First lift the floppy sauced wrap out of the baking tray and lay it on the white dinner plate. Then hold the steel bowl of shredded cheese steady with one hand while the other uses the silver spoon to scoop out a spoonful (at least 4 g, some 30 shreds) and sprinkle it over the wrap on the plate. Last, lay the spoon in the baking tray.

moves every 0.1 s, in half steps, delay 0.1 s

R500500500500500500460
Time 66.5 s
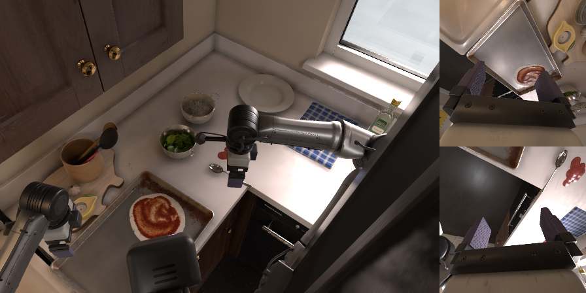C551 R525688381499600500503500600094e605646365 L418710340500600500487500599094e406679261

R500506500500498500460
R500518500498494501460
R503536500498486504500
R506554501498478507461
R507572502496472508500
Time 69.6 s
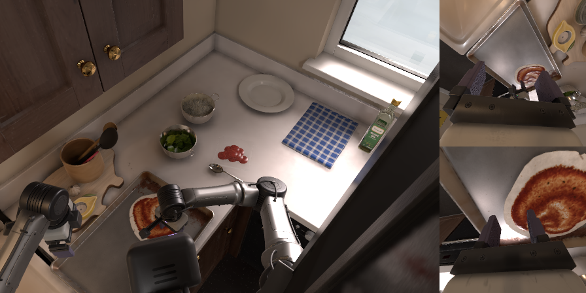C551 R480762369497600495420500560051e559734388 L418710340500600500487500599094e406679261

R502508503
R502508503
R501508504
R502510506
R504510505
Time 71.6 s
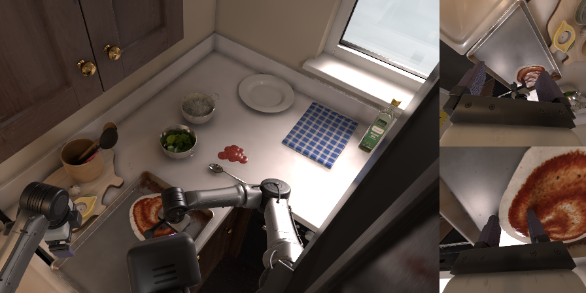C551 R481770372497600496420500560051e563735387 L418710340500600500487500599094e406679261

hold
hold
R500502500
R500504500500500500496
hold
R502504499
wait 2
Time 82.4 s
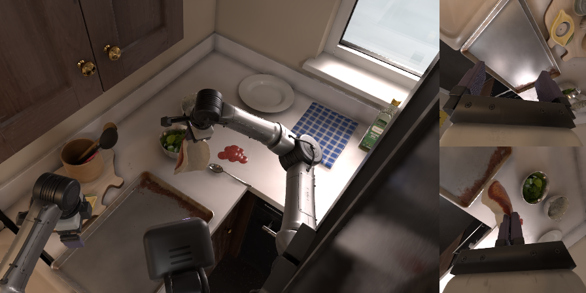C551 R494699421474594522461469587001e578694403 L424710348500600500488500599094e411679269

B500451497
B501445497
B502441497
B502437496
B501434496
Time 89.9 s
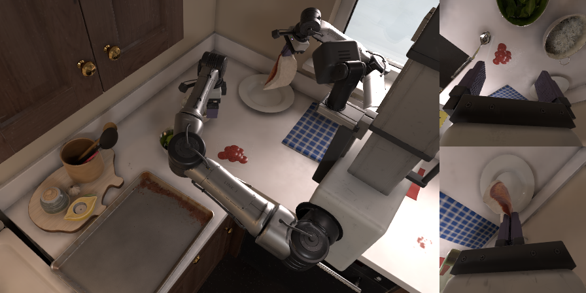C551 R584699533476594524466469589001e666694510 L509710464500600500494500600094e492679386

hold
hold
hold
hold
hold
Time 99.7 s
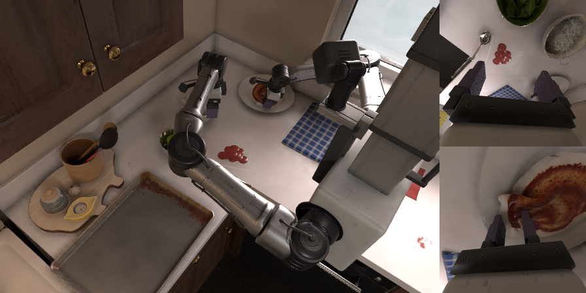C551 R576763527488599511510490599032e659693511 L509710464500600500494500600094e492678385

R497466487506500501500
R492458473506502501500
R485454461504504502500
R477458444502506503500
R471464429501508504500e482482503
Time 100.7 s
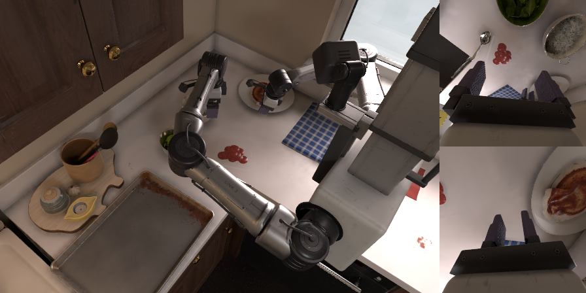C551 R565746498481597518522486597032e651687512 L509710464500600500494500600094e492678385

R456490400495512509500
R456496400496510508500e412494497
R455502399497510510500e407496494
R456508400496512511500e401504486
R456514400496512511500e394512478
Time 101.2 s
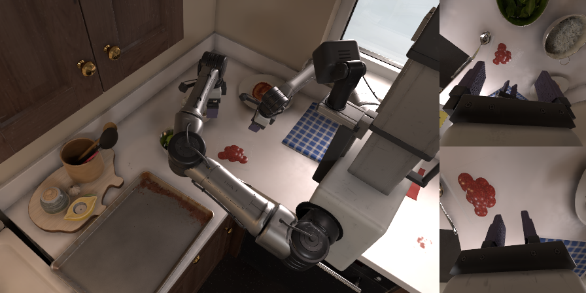C551 R553744471474595517533492594032e629686512 L509710464500600500494500600094e492678385

R457518402497512510500
R457522402497510510500
R459524408496508508500
R462528415498508507500e409528457 Le500498500
R469530428498506507500e423528456
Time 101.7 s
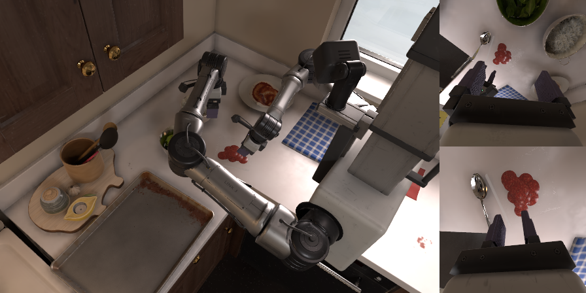C551 R541749444468593517542498590032e600692504 L509710464500600500494500600094e492678385

R474532440498504504500e438532459
R481532456e456528469 Le499506498
R487528470
R494520482
R494510489
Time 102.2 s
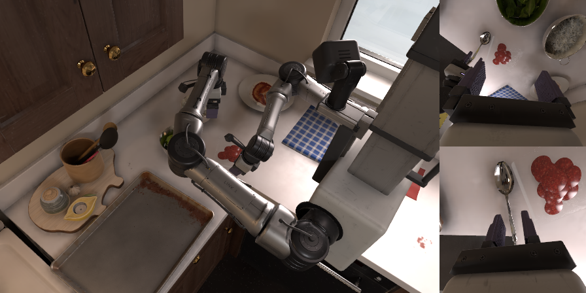C551 R535758429466592518546500589032e585699494 L509710464500600500493500600094e492679385

R498506497
hold
hold
R500500500
R499500498500502500500
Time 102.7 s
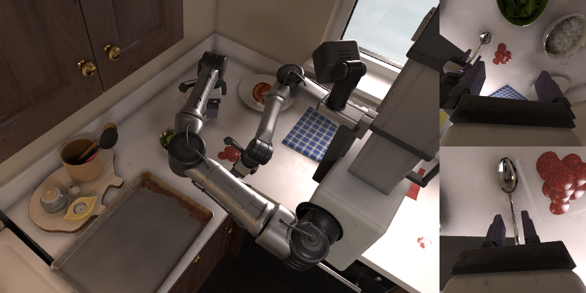C551 R534759428466592518546500589032e583700493 L509710464500600500494500600094e492679386

R500506497
R502514499
R502522499500502500500
R502526499
R502528499500502500500
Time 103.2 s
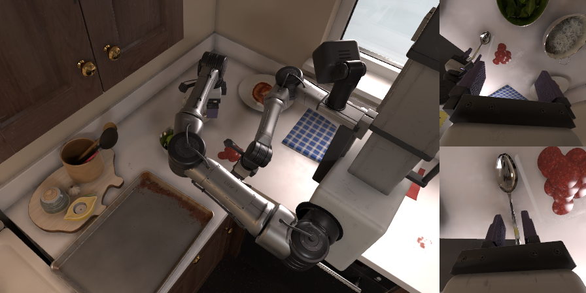C551 R534763427466592518547500588032e583704492 L509710464500600500494500600094e492679386

R502530499
R502526499500502500500
R500520500
R500512500e499504498
R500506500e498500497
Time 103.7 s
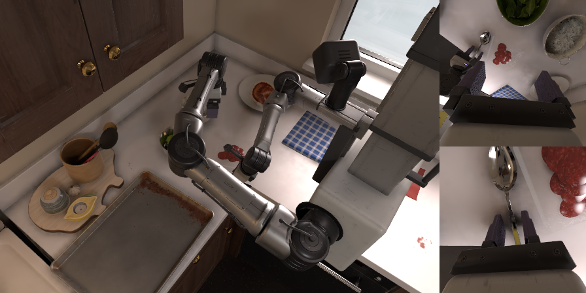C551 R535769427466592519548500588032e583708491 L509710464500600500494500600094e492679386

R500506500
hold
R500506500500500500468
hold
hold
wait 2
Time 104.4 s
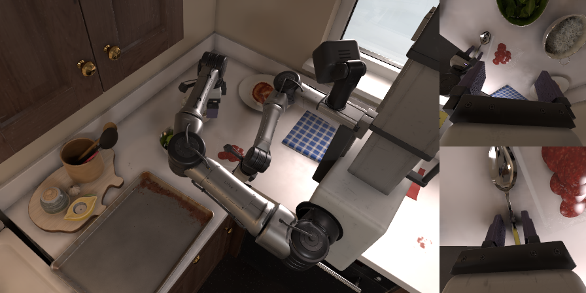C551 R535769427466592519548500588031e583707491 L509710464500600500494500600094e492679386

hold
hold
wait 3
R500504500
R500500500
R500492500
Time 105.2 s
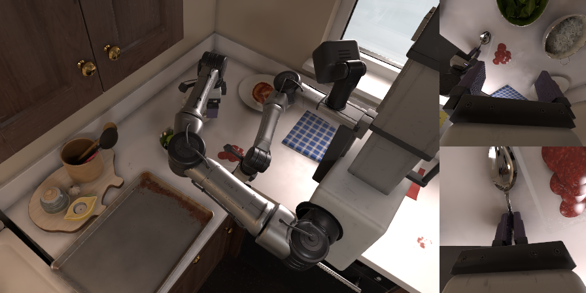C551 R535769427466592519548500588008e583707491 L509710464500600500494500600094e492679386

R500478500
R500464500
R502454499e498468504
R504444499e501460507
R506436498e500458503
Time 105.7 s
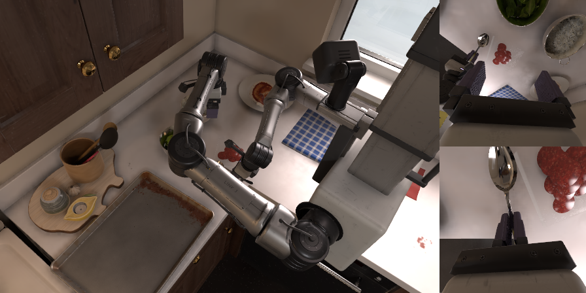C551 R535761427466592519548500588008e583703492 L509710464500600500494500600094e492679386

R508438497e501458504
R506446495e498462501
R505456496
R503468498
R500482500
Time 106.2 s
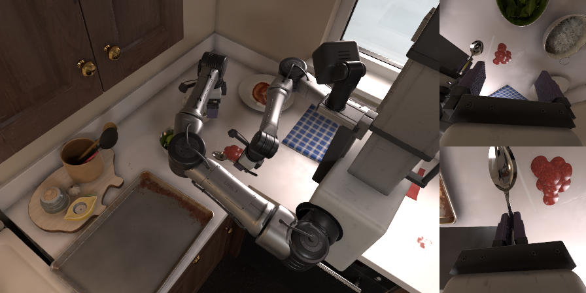C551 R537746426466592519548500588008e583693493 L509710464500600500494500600094e492679386

R500494500
hold
hold
hold
R504498512497500500500 L495506504503504500460
R508494527496500498500 L490512510506508501460
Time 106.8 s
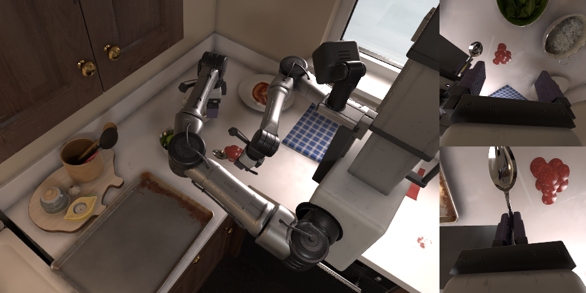C551 R537745426466592519548500588008e583692493 L509710464500600500494500600094e492679386

R515492549492498493500 L483520518508512501460
R520488568491498489500 L477528526512516503500
R524484587489498486500e592486550 L470536533518522504500
R526482596486498485500e603482549 L464540538521526504500
R524482600485498487500 L461544538521526504500
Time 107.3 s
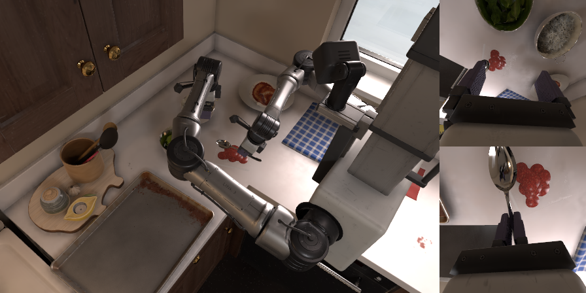C551 R541742441474596511547503588008e599690503 L504716470499599510507490599094e491683385

R519482599486498485500 L463544537519526505460
R505484592486496485500 L464542538519526505460
R488486585486496485500 L464542538521526504460
R468488580486498485500 L465542537521526504467
R453490574488498484500 L468542534518524504500
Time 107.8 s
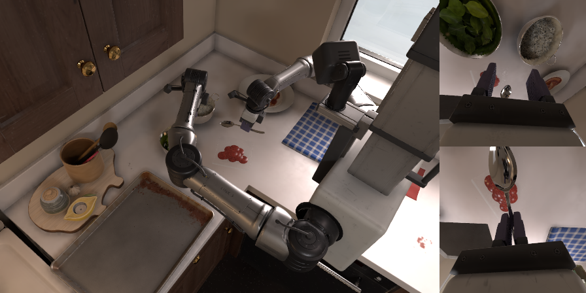C551 R543737469488599496546509589008e620689510 L493729481500595531534471589049e491695386

R444492568489496486500 L476542531514518502500
R443492567487496487500 L484542528510512503500e512522516
R443492567487498487500 L492544526507506502500e515520516
R443492567487498487500 L497544522e516520518
R447494559490498487500 L501540517500502500500
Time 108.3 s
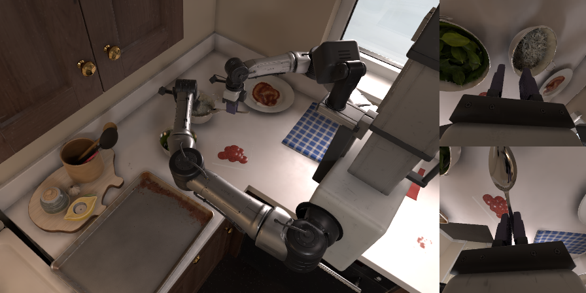C551 R529735486501599484545514588008e610689508 L488740488503592539546464581030e493701389

R457494549491498489500 L503532513
R468494534494498492500 L503524510
R480498523 L501516507
R490500510499500498500
hold
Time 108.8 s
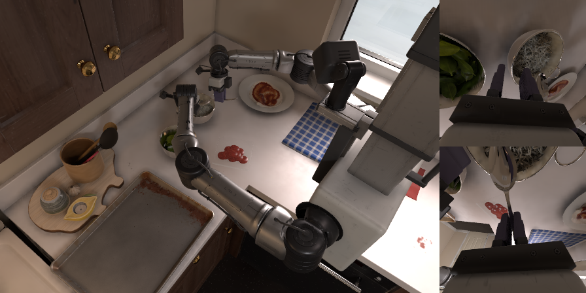C551 R519733498510597476545517588008e596690501 L488748492503592539547464581030e497705393

hold
R500500500
L500500500
L501504502
L501510504
L502516509
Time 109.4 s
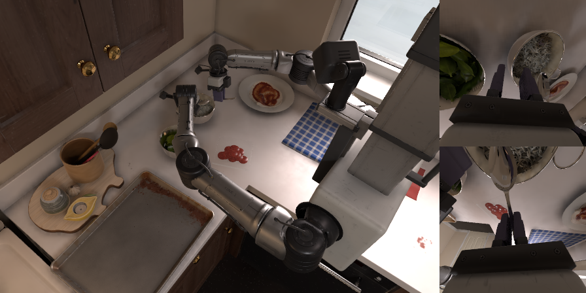C551 R519734498510596476545517588008e595690501 L488749492503592539547464581030e497705393

L502520509
L502522509
L502524509
L502520509
L501514507
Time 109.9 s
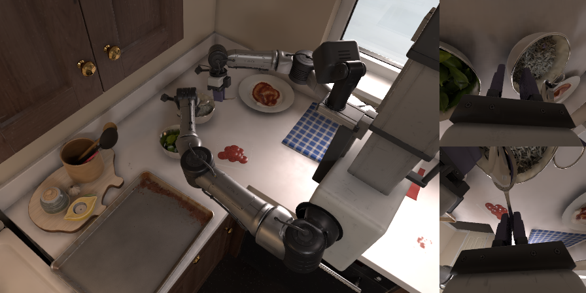C551 R519734498510596476545517588008e595690501 L489754495503592539547464581030e501708396

L499510506
hold
L501504502
L500502500500500500497
hold
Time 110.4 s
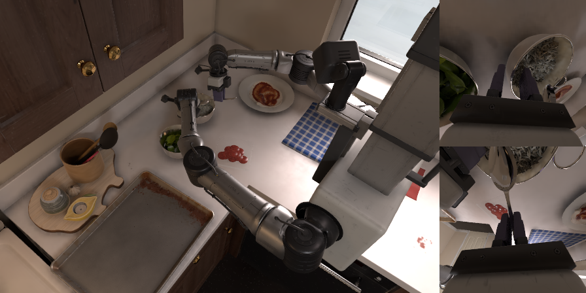C551 R519734498510596476545517588008e595690501 L489756496503592539547464581030e503709397

hold
L500500500500498500497
hold
L500500500500500500497
hold
